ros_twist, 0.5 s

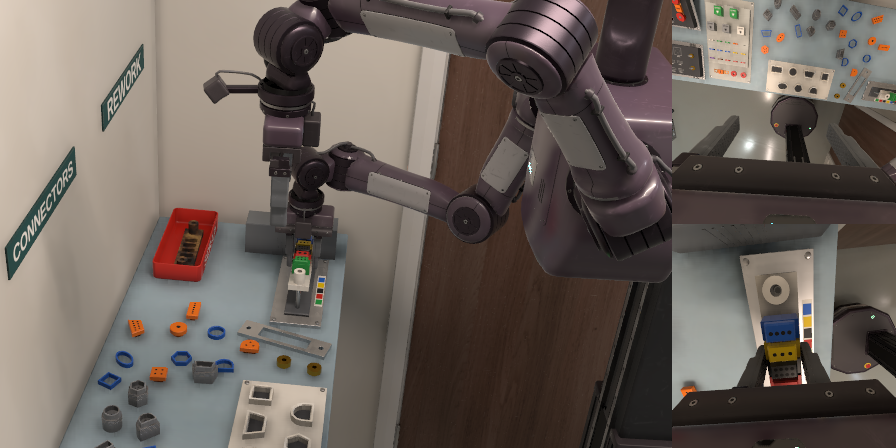R 473 -385 76, 0 0 -100, -100 6 0, 40. L 508 153 522, 0 0 -100, 0 -100 0, 110. Base. Camera 477 1272 1138, -3 -86 -51, -100 0 7

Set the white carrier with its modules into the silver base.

right_twist: {linear: {x: -0.001, y: 0.001, z: -0.020}, angular: {x: 0.00, y: 0.00, z: 0.00}}
right_gripper: {position: 0.030}
left_twist: {linear: {x: 0.000, y: 0.000, z: 0.000}, angular: {x: 0.00, y: 0.00, z: 0.00}}
left_gripper: {position: 0.110}
cmd_vel: {linear: {x: 0.000, y: 0.000}, angular: {z: 0.000}}
